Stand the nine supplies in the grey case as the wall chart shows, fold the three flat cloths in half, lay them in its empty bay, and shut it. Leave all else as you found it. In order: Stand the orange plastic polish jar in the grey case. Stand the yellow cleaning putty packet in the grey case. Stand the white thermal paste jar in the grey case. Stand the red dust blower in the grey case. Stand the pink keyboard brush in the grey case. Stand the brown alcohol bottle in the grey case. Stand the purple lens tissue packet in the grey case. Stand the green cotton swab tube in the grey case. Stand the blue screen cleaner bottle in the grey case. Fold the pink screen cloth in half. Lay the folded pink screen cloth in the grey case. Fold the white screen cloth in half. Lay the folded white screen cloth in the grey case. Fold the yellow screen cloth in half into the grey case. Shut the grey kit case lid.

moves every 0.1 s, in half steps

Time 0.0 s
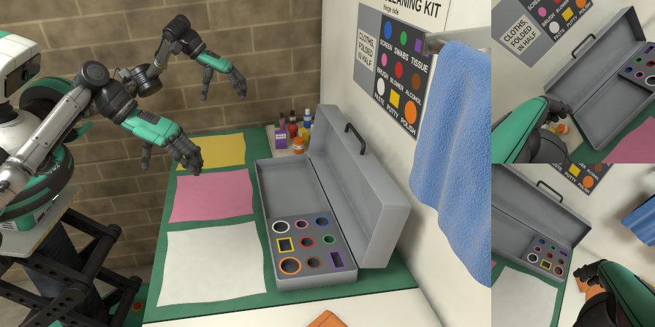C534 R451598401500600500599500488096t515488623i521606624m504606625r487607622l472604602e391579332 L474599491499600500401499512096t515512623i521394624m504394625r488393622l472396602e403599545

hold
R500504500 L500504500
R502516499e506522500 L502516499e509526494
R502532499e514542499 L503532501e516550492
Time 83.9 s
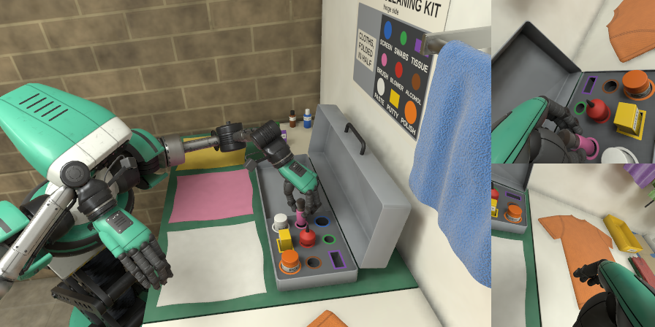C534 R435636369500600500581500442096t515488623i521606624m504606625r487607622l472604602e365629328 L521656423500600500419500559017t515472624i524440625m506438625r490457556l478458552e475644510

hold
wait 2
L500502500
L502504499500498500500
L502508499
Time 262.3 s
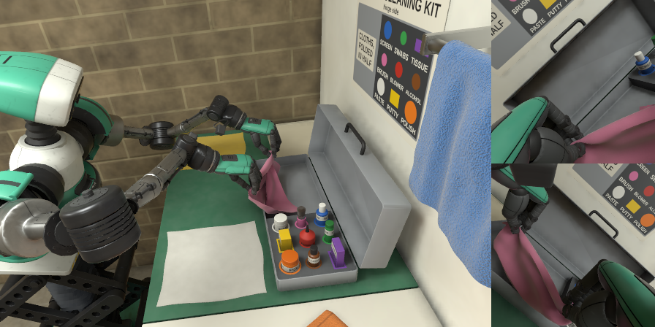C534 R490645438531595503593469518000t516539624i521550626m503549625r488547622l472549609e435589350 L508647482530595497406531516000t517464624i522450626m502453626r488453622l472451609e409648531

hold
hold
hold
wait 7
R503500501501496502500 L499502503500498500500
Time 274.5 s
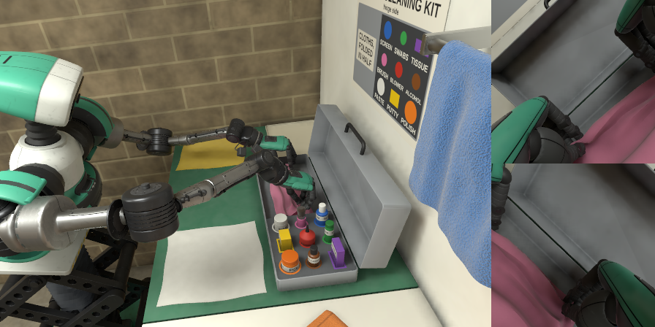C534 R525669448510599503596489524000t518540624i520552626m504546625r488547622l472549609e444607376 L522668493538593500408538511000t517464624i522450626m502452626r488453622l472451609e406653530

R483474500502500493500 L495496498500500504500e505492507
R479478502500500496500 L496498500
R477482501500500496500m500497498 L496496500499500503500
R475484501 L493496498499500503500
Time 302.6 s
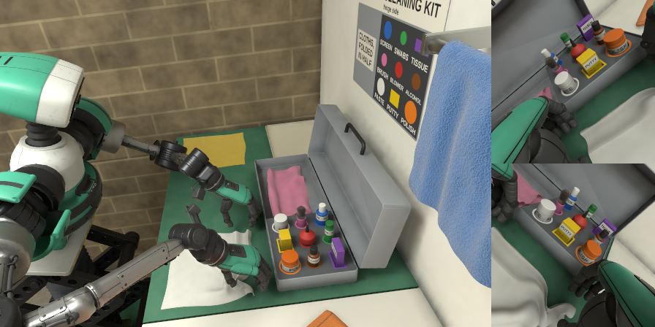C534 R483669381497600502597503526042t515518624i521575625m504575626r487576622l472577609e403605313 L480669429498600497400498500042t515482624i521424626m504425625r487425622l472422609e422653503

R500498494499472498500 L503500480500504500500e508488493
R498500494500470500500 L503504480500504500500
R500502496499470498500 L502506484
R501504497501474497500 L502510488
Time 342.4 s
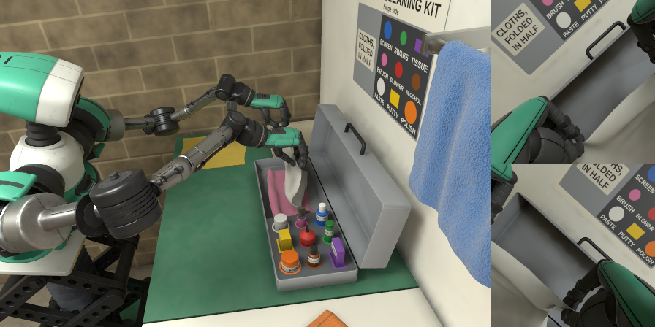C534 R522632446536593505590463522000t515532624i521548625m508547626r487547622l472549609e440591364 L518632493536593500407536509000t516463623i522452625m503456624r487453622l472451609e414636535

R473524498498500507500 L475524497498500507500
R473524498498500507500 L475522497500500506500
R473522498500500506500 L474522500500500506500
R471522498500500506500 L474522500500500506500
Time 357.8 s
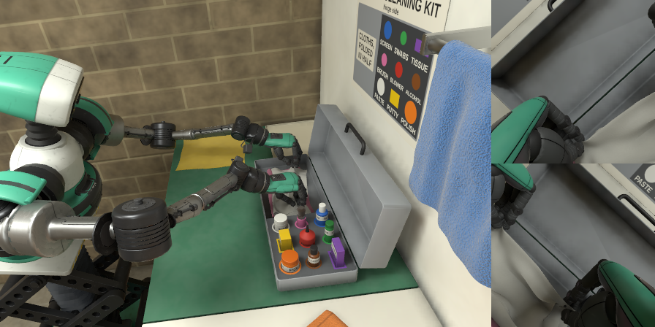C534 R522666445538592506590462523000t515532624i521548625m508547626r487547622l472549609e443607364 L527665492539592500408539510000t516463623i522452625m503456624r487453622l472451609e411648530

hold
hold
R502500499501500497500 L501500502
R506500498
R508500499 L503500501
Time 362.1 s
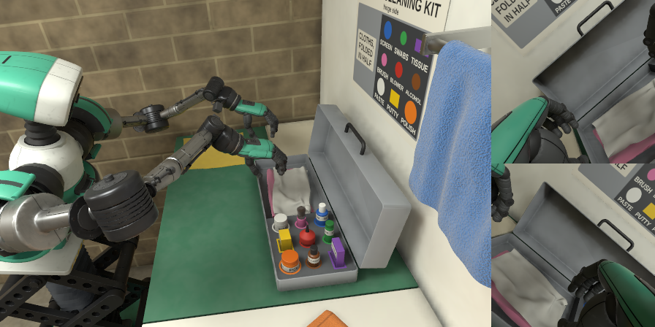C534 R503641450522597506596478518040t515519624i521574626m504574625r488574622l473577609e439590362 L501640501522597496403522508040t515481624i521426625m504426625r487426621l473423609e402636545

hold
L500500500
hold
hold
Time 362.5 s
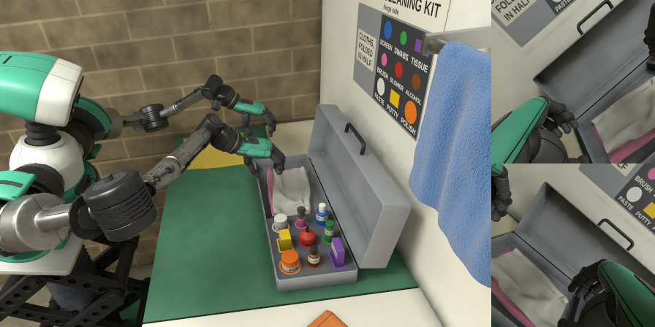C534 R502640450521598506596479518040t515519624i521574626m504574625r488574622l473577609e439590362 L501640501521598496403521508040t515481624i521426625m504426625r487426621l473423609e402636545

hold
B498501505
B492504519
B485508537
B480511550
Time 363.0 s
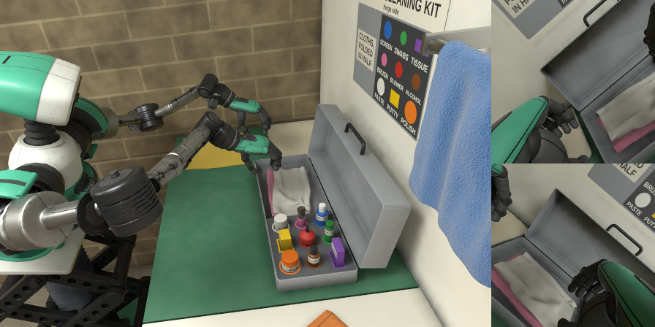C534 R499641458520598508595479523040t515519624i521574626m504574625r488574622l473577609e439590368 L495640510520598497402520503040t515481624i521426625m504426625r487426621l473423609e393636549

B478512554
B480510548
B487507533
hold
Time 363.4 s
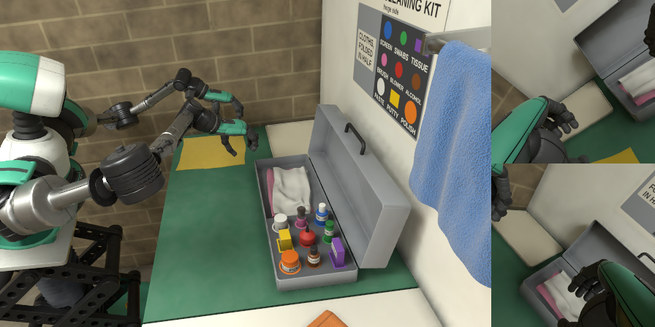C534 R484640483519598510591478536040t515519624i521574626m504574625r488574622l473577609e439590384 L473640533522598499403522490040t515481624i521426625m504426625r487426621l473423609e369636558

hold
hold
hold
hold
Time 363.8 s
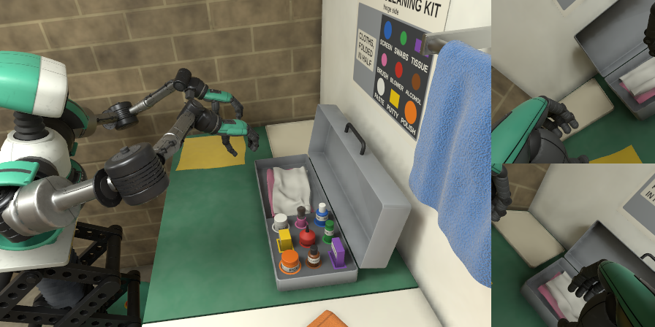C534 R485640483519598510591479536040t515519624i521574626m504574625r488574622l473577609e439590384 L474640533521598500403521490040t515481624i521426625m504426625r487426621l473423609e368636558

hold
R500500500
hold
hold
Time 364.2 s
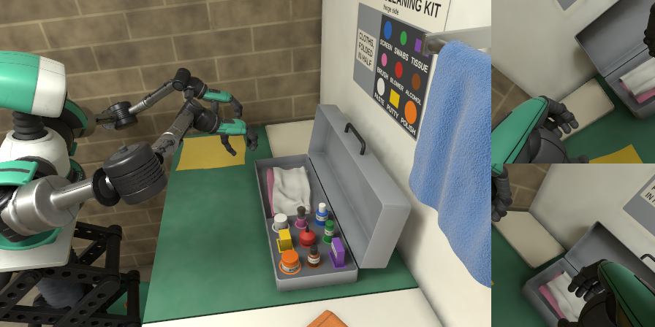C534 R484640483519598510591479536040t515519624i521574626m504574625r488574622l473577609e439590384 L474640533521598500403521490040t515481624i521426625m504426625r487426621l473423609e368636558

hold
R497504510501502502500 L499498509
R495510521499504503500 L501500519499502503500
R492518535498506505500 L502502532500504504500
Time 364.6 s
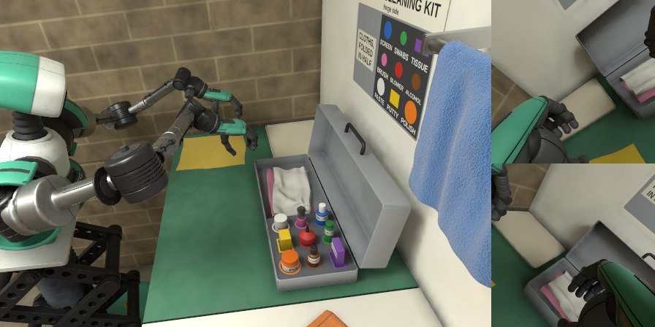C534 R484641485518598510592480534040t515519624i521574626m504574625r488574622l473577609e439590387 L474640535520598500403520490040t515481624i521426625m504426625r487426621l473423609e368636558

R491524547497508508500 L501500540500504506500
R487530559497510510500 L503500551499504509500
R485534566497510510500 L503500557499504509500
R487538570496510510500 L503502561499506509500
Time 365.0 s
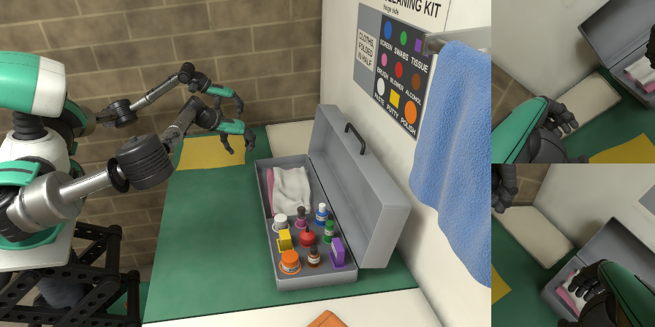C534 R482647496512599507595487529040t515519624i521574626m504574625r488574622l473577609e439593401 L474640544515599499401515493040t515481624i521426625m504426625r487426621l473423609e369634559

R487538570496512510500 L503502561499506509500
R488540567497510510500 L504504559499506509500
R489544565498508507500e476552576 L505510556501504508500
R491550559498506507500e474568570 L507522549501502508500
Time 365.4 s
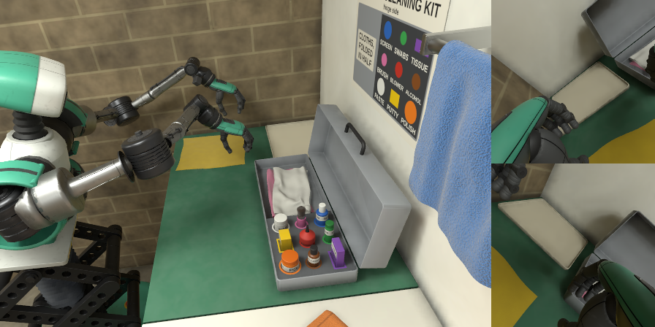C534 R479656510505600503597495522040t515519624i521574626m504574625r488574622l473577609e435601419 L475642557508600498400508497040t515481624i521426625m504426625r487426621l473423609e371631558

R494554556498504507500e467572569 L508532542502500510500
R496548549498502507500e461558565 L507536534499498509500
R497542542500502504500e459540559 L506532526500498506500
R497530531501502502500 L505528517500498506500
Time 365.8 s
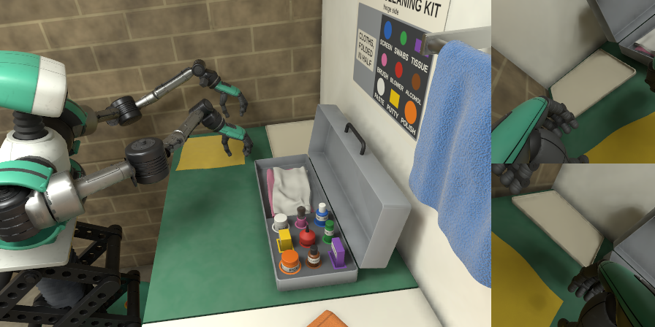C534 R478666520499600502598501520040t515519624i521574626m504574625r488574622l473577609e427613433 L476649564502600497400502497040t515481624i521426625m504426625r487426621l473423609e373631557

R498522522501502502500 L503520512
R500510511
L501502502
R500498500 L500500500
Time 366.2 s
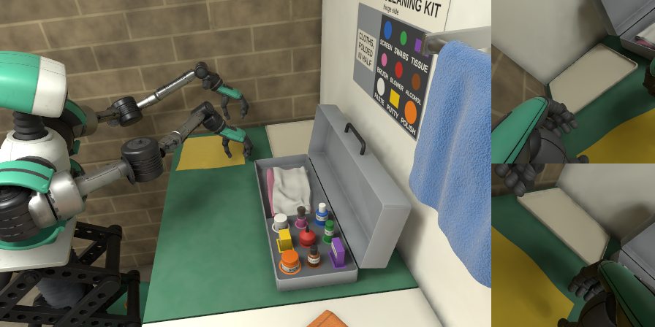C534 R477670523498600502598502519040t515519624i521574626m504574625r488574622l473577609e423615438 L477651566500600498400500496040t515481624i521426625m504426625r487426621l473423609e374631557

hold
hold
R500510500
R501520502
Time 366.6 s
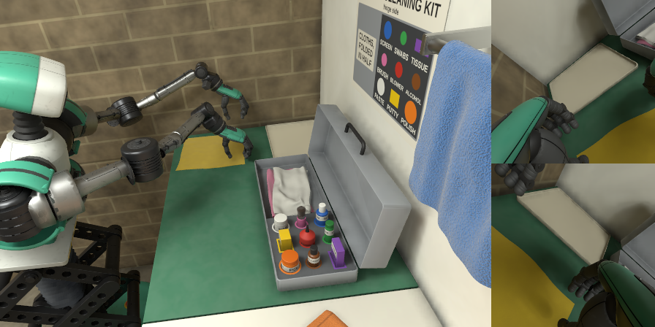C534 R478671523498600502598502519040t515519624i521574626m504574625r488574622l473577609e423615438 L477652566500600498400500496040t515481624i521426625m504426625r487426621l473423609e374632557

R501526502
R503522501499500498500e490522506
R502514499e493520503
Re496510501
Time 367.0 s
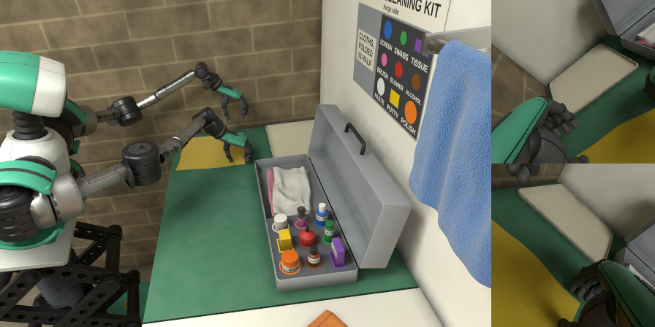C534 R478675524498600502598501519040t515519624i521574626m504574625r488574622l473577609e421619439 L477652566500600498400500496040t515481624i521426625m504426625r487426621l473423609e374631557

hold
hold
R498500501
R498504501
R499508498
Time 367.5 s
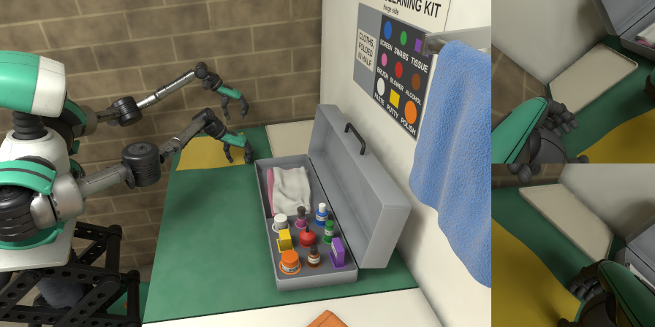C534 R478676524498600502598501519040t515519624i521574626m504574625r488574622l473577609e421619439 L477652566500600498400500496040t515481624i521426625m504426625r487426621l473423609e374631557

R499508498
R499508498
R499510498
hold
Rm501499500
hold
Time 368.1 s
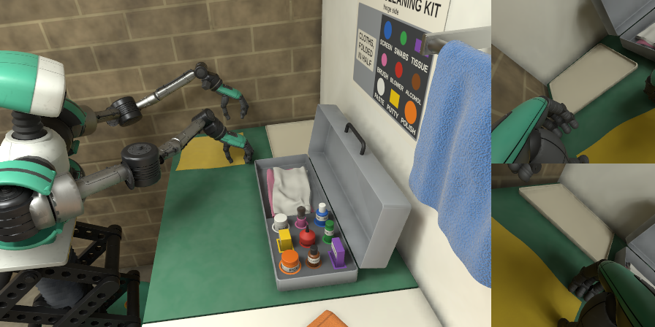C534 R478676524499600502598501519040t515519624i521574626m504575625r488574622l473577609e421619439 L476652566500600498400500496040t515481624i521426625m504426625r487426621l473423609e374631557

R500508500t499500501i501499500
hold
hold
hold
Ri499500500m499500500
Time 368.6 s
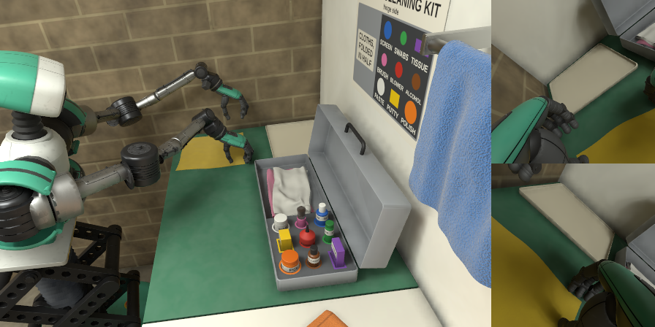C534 R477676524498600502598502519039t515520625i521574626m504574625r488574622l473577609e420619439 L476651566500600498400500496040t515481624i521426625m504426625r487426621l473423609e374631557

hold
R501508497500500500500
R501508497499500503500
R503508497t499499500
hold
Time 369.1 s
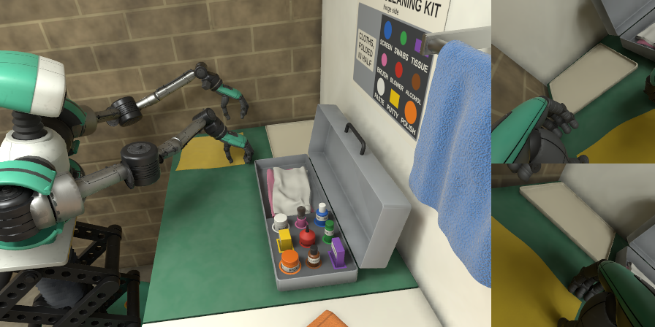C534 R478676524497600502598503519039t515520625i521574625m504573625r488574622l473577609e420619440 L476651566500600498400500496040t515481624i521426625m504426625r487426621l473423609e374631557

hold
Rm501501501
Rt499499500i500501500
R500508496t500506500i500495500m500496501r500495500l500494500
R499508496
Ri500495500m500495500r500494500l500494500
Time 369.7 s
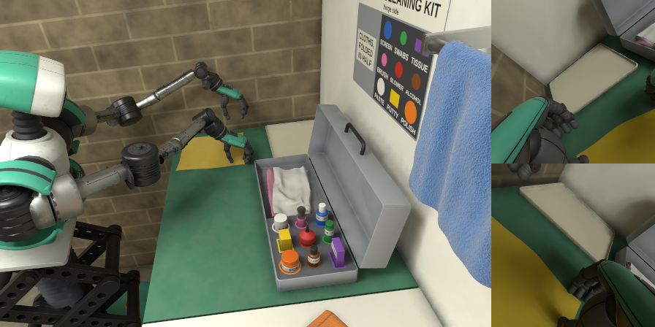C534 R478676524498600502598502520034t515523625i521570625m504573626r488571622l473572609e421619439 L476651566500600498400500496040t515481624i521426625m504426625r487426621l473423609e374631557

Rt500506500i500495500m500494500r500494500l500495500
Rt500507500i500495500r500494500l500495500
Rt499508499i500494500m500494500r500494500l500495500
Rt499503499i500494500m500494500r500494500l500495500
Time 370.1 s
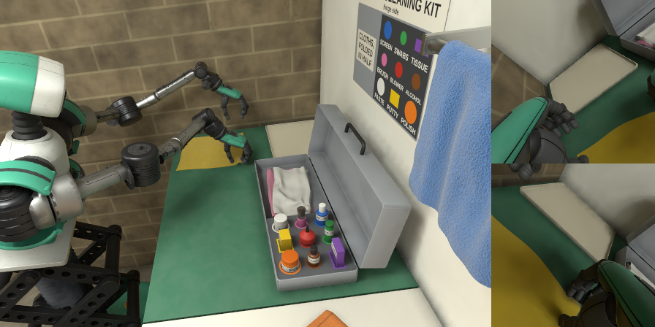C534 R477676523497600501598502520025t516526625i521564626m504568626r488563622l473566609e421619439 L476651566500600498400500496040t515481624i521426625m504426625r487426621l473423609e374631557

R502508499i500494500m500494500r500494500l500496500
Ri500494499r500494500l500496500
Ri500493499m500494499r500494500l500496500
Ri500494500m500494500r500494500l500496500
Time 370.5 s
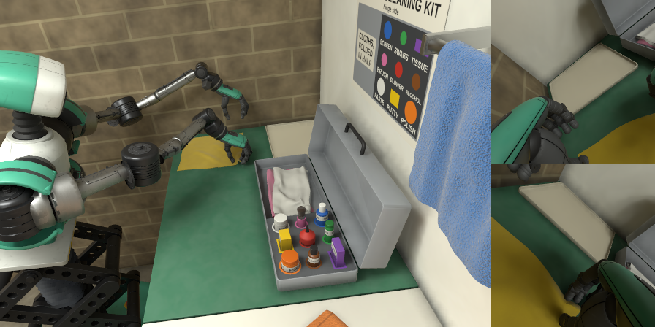C534 R478676523498600501598502519020t515526625i521557625m504564626r488555622l473560609e421619439 L477652566500600498400500496040t515481624i521426625m504426625r487426621l473423609e374631557

Ri500495500r500494500l500496500
Ri500498500m500495500r500494499l500496500
Ri500499499m500494500r500495499l500496500
R497508499m500494500l500495500
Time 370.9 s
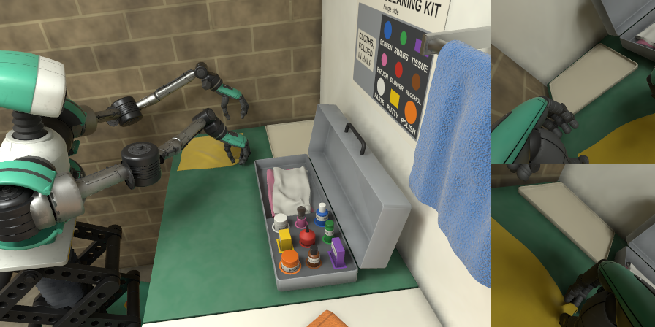C534 R478676523498600502598502519015t515527625i521556626m504556626r487548621l473555609e421619439 L477651566500600498400500496040t515481624i521426625m504426625r487426621l473423609e374631557

Rm500494500r500499500l500495500
Rm500494500l500495500
Rm500493499
Rm500493499
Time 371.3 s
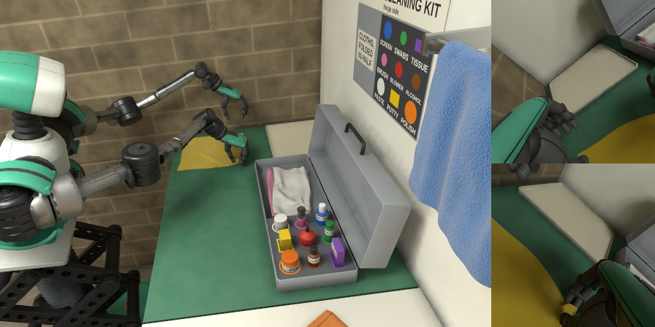C534 R478676523498600501598502519012t515527624i521555625m504552626r487547621l472549609e421619439 L477652566500600498400500496040t515481624i521426625m504426625r487426621l473423609e374631557

Rt501515497i499494498m500496498r500501500l500501500
Rt503527491i499487495m500495496l500501500
R497508499t504536485i499481492m500493495r500499500l500499500
Rr500499500l500499500
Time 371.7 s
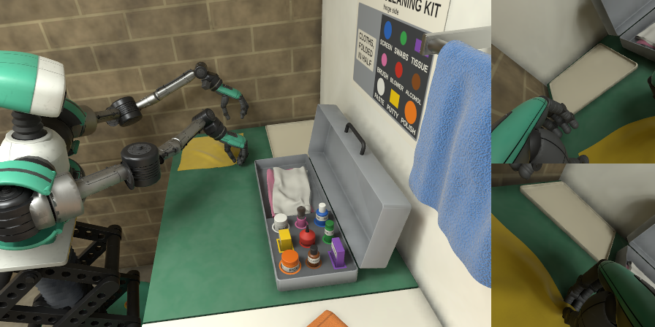C534 R477676523497600501598503520000t514536623i519551624m503548624r487547621l472549609e421619439 L476651566500600498400500496040t515481624i521426625m504426625r487426621l473423609e374631557

hold
R501508497t505530486i503484493m502492496
hold
R500508496i502483493
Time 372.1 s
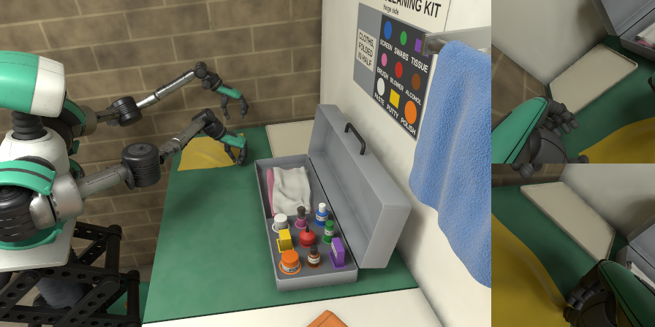C534 R477676523497600502598502519000t514536623i518551624m502547624r487547621l473549609e421619439 L476651566500600498400500496040t515481624i521426625m504426625r487426621l473423609e374631557

R499508496t505531486m503491496
Ri500482492
Ri497483492
R496508501m498490495
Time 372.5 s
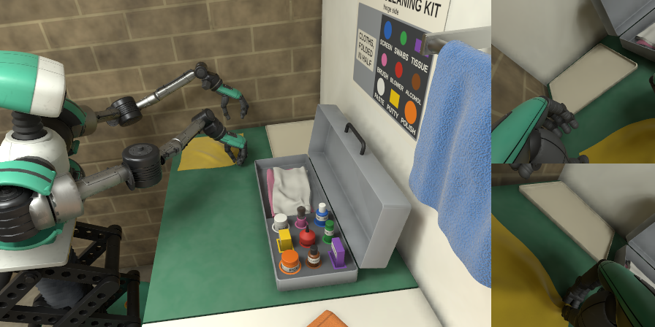C534 R477676523497600501598502519000t517537623i522550625m508547625r487547621l473549609e422619438 L476651566500600498400500496040t515481624i521426625m504426625r487426621l473423609e374631557

hold
hold
R496508500
hold
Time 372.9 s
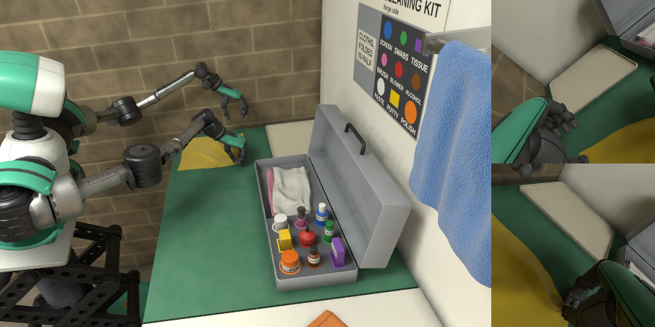C534 R477676523498600501598502519000t517537624i522551625m508548625r487547621l473549609e422619438 L477651566500600498400500496040t515481624i521426625m504426625r487426621l473423609e374631557

Rm497490495
R496508501
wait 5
L501504502
R496506500 L500508504501500502500
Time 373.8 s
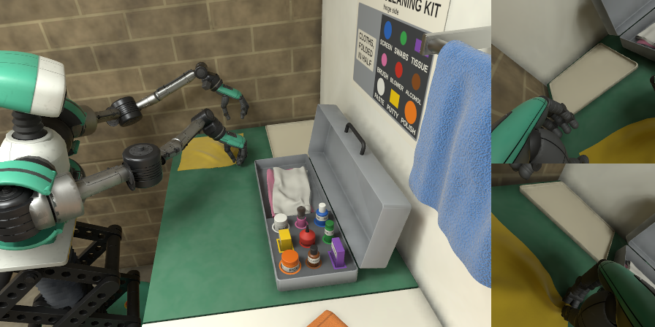C534 R477676523498600501598502519000t517537624i522551625m508548625r487547621l473549609e422619438 L477652566500600498400500496040t515481624i521426625m504426625r487426621l473423609e374631557

R497504497503498501500 L500514504
R496502495504498500500 L500516504
R498498494507500502500 L498522507501500502500
R497496493507500502500 L497524508
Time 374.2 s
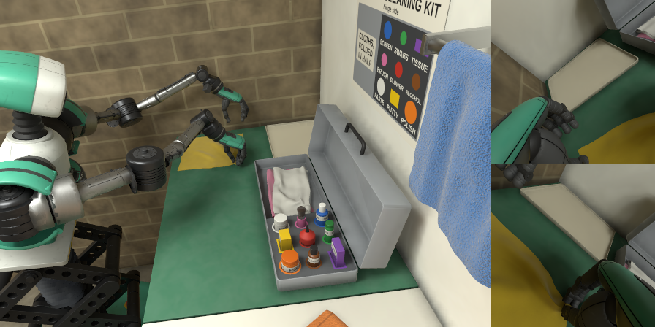C534 R476676522497600505598502520000t517537624i522551625m508548625r487547621l473549609e425620434 L476656568499600498400499496040t515481624i521426625m504426625r487426621l473423609e374632556

R499494492506498500500 L498526505499500503500
R499492492504498500500 L500526504
R500492494 L499528503
R500496494502500499500 L497528503
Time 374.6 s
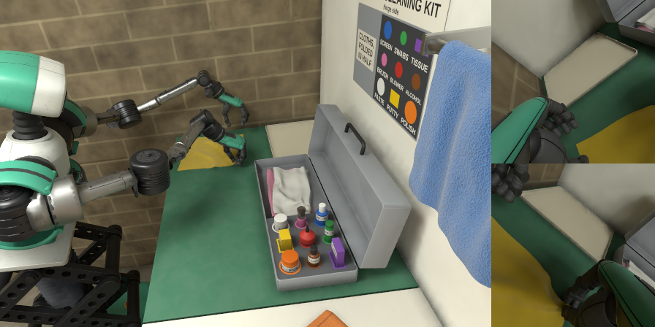C534 R476674521497600507598501521000t517537624i522551625m508548625r487547621l473549609e428620430 L476662568498600497400498496040t515481624i521426625m504426625r487426621l473423609e373634556

R499498492501502497500 L497528503
R500498489499502498500 L499528503
R501498491497502499500 L499524503501500502500
R500498494 L498520501
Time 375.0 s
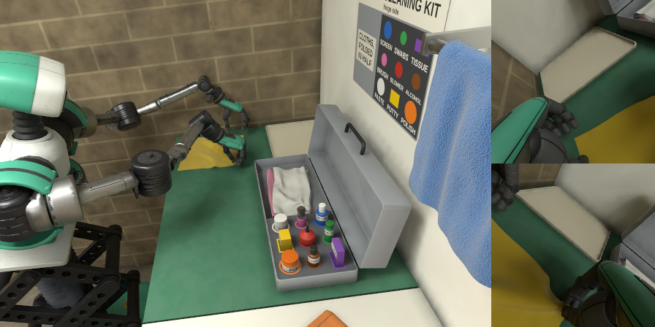C534 R476674519499600507598500520000t517537624i522551625m508548625r487547621l473549609e430619428 L476667569497600498400497496040t515481624i521426625m504426625r487426621l473423609e372636556

R498500494 L498516501
R499500496499500498500 L500512500
hold
hold
